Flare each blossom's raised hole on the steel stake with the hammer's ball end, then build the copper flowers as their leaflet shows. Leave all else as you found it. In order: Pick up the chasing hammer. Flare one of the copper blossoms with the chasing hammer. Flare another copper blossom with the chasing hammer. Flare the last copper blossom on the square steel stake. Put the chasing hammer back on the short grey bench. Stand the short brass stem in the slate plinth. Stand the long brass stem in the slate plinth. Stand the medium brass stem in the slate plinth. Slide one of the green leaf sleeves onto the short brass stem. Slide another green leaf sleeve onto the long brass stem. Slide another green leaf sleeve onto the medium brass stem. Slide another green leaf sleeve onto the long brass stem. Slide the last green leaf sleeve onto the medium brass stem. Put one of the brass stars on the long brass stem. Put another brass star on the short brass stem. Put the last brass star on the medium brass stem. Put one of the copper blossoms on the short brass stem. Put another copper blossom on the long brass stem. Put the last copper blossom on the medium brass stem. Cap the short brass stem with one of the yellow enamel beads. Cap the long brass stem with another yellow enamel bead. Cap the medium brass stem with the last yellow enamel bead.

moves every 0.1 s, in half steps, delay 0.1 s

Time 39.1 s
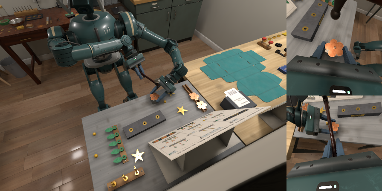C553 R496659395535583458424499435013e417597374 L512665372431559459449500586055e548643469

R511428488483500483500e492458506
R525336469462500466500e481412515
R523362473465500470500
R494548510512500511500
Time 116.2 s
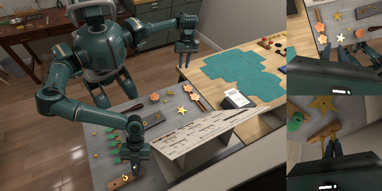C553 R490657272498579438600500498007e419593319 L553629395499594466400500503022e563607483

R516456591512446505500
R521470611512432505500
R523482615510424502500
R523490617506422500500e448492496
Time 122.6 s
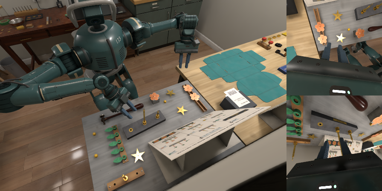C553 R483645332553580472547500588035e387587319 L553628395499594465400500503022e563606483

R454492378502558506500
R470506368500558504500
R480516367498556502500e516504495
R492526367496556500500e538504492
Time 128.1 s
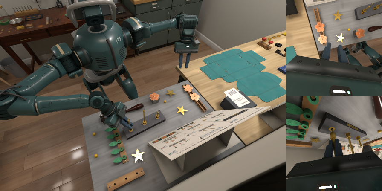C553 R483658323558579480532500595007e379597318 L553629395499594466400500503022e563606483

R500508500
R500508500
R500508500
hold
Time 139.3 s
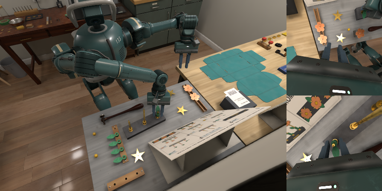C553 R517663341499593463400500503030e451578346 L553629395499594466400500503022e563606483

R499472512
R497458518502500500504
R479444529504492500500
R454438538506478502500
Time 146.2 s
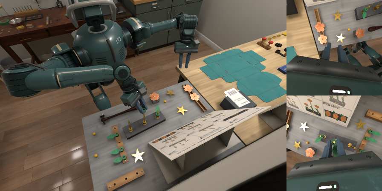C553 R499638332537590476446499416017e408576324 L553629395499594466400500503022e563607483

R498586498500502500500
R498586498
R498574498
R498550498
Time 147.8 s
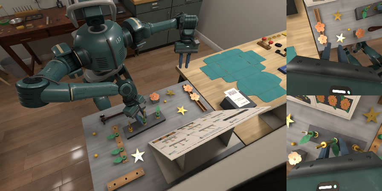C553 R497658333537590476445500416030e410581321 L553629395499594466400500503022e563606483

R444440541500482504500e442470507
R418444536502464508500
R397460521501446512500
R388484493501436512500
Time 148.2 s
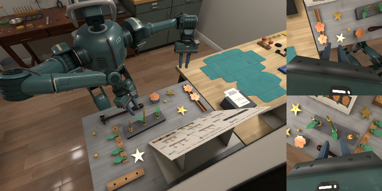C553 R485647340537591481458498409034e397578322 L553629395499594465400500503022e563607483

R392508465502434510500
R411532440504434506500
R438552423504436502500
R472560423502446500500e474540501
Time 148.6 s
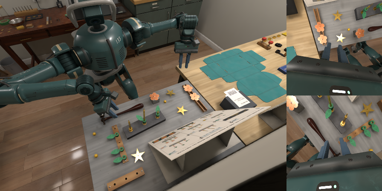C553 R463647333535594501506499400034e369591323 L553629395499594465400500503022e563607483

R499558432500458500500e510518490
R512542455500476500500e523512487
R513524475500492500500
R509510488498498500500
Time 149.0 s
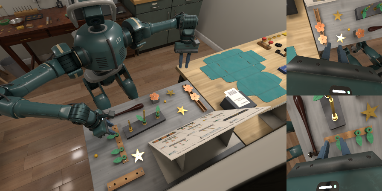C553 R461660319533593514537501407034e369598321 L553629395499594466400500503022e563607483

hold
R502502498
hold
R500500500
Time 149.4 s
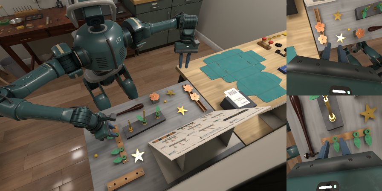C553 R462661318533593513538500407034e370598321 L553629395499594466400500503022e563607483

hold
R500500500500500500496
R502508500
R504520500500498500500
R506534502
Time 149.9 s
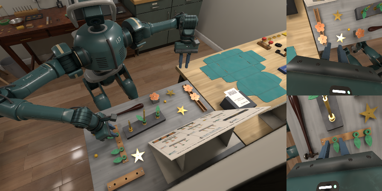C553 R462662318533593513538500407030e370598321 L553629395499594466400500503022e563607483

R506542502500498500500
R506534502
R504520500
R502512500
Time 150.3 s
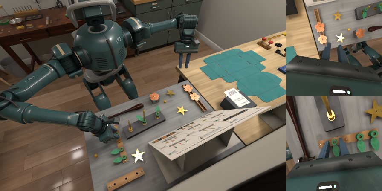C553 R463670318533593514539500408030e372600319 L553629395499594466400500503022e563607483

R500508500500500500480
hold
hold
hold
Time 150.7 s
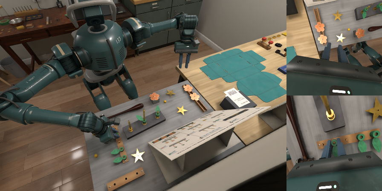C553 R463671318533593514539500408017e373601319 L553629395499594466400500503022e563607483

hold
R500494500
R500484500
R502464502
R506444502500508500500
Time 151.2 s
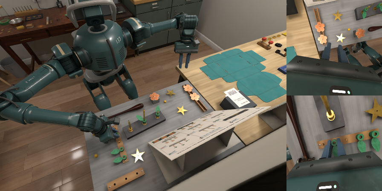C553 R463668318533593514539500408017e372600319 L553629395499594466400500503022e563607483

R520418505500536502500e508458506
R536398510500562504500e526436507
R549390514500576504500
R557398519500578500500
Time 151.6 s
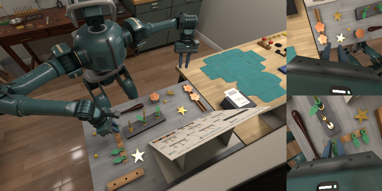C553 R469649320534594502507500400017e377588321 L553629395499594466400500503022e563606483

R559420519500566496500
R555448517500548496500
R534484510502526498500
R510510504
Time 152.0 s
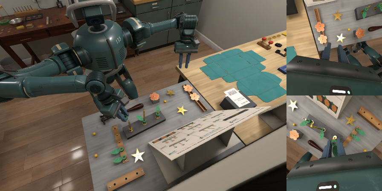C553 R480634323533594487466499406017e387578323 L553629395499594466400500503022e563606483

R500514500500502498500
R500508500
R500504500
R500504500
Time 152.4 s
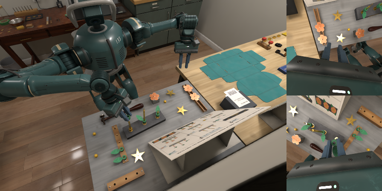C553 R482636323533593486462500407017e389578323 L553629395499594466400500503022e563606483

hold
hold
hold
R498508498e498498502
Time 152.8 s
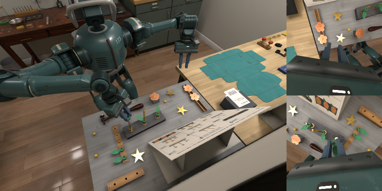C553 R482637323533593486462500407017e389578322 L553629395499594466400500503022e563606483

R496518496e498500500
R498522498
R498524500
R500526500
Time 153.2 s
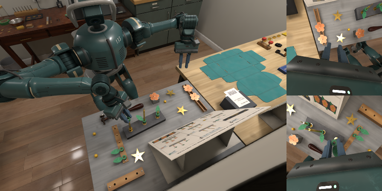C553 R481641323533593486462500407017e389579322 L553629395499594466400500503022e563606483

R500530500
R500540500
R500552500
R500564498
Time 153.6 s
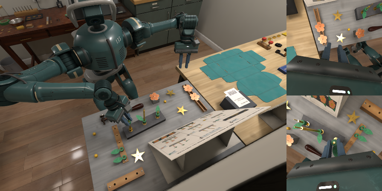C553 R481650323533593486462500407017e390582320 L553629395499594466400500503022e563606483

R500568500
R498552500e510514494
R498530500
R500514500
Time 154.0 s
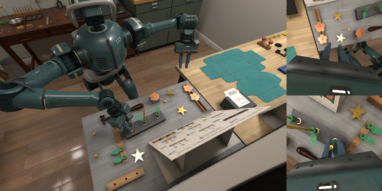C553 R481661323534593486463500407017e392586319 L553629395499594466400500503022e563606483

R500508498500500500513
hold
hold
R500500500
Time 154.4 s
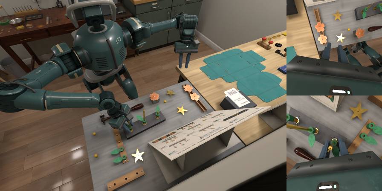C553 R481663323534593486463500407030e392587319 L553629395499594466400500503022e563606483

hold
R498494502
R494486504
R490472504
R484458507500504502504
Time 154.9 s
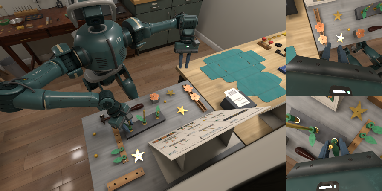C553 R480660323534593486462500407030e390586319 L553629395499594466400500503022e563606483

R469446521504518504500
R455440528508536506500
R452450508508560508500e485460521
R457468476509580512500e503462518
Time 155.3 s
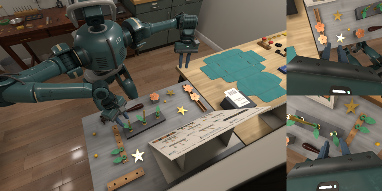C553 R474650327529594484450501414034e386581322 L553629395499594466400500503022e563606483

R476492447507590512500e532472509
R497514430502592510500e556482503
R508526424496592508500e572490499
R513530429492590506500e578502498
